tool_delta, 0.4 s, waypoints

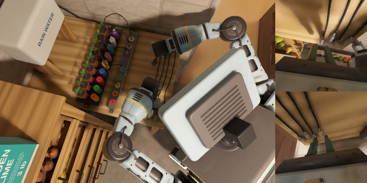R 92 984 530, 13 87 48, -97 1 25, 24. L -8 984 143, -13 86 -49, 97 0 -26, 24. Base. Camera 1030, -5 96 26, 100 5 0

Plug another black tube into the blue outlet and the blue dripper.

R515501527501500501497 L516499526500500500497
